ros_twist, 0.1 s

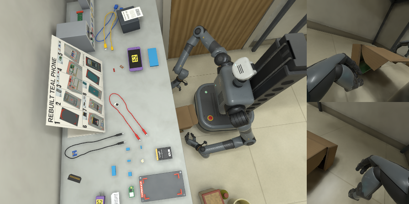R 397 -189 154, -20 23 -95, 98 13 -18, 59, tips 17 9 124, 27 85 125, 6 85 125, -16 85 121. L 301 211 74, -7 -84 -54, -100 9 -1, 9, tips 17 -34 124, 25 -60 125, 6 -59 124, -14 -60 121. Base. Camera 584 503 1792, 2 -34 -94, -100 6 -4

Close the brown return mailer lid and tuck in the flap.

right_twist: {linear: {x: 0.000, y: 0.000, z: 0.000}, angular: {x: 0.00, y: 0.00, z: 0.00}}
right_gripper: {position: 0.060}
right_thumb: {thumb_x: 0.000, thumb_y: 0.000, thumb_z: 0.000}
right_index: {index_x: 0.000, index_y: 0.000, index_z: 0.000}
right_middle: {middle_x: 0.000, middle_y: 0.000, middle_z: 0.000}
right_ring: {ring_x: 0.000, ring_y: 0.000, ring_z: 0.000}
left_twist: {linear: {x: 0.013, y: -0.079, z: 0.001}, angular: {x: 0.00, y: 0.00, z: 0.00}}
left_gripper: {position: 0.010}
left_thumb: {thumb_x: 0.000, thumb_y: 0.000, thumb_z: 0.000}
left_index: {index_x: 0.000, index_y: 0.000, index_z: 0.000}
left_middle: {middle_x: 0.000, middle_y: 0.000, middle_z: 0.000}
left_ring: {ring_x: 0.000, ring_y: 0.000, ring_z: 0.000}
cmd_vel: {linear: {x: 0.000, y: 0.000}, angular: {z: 0.00}}
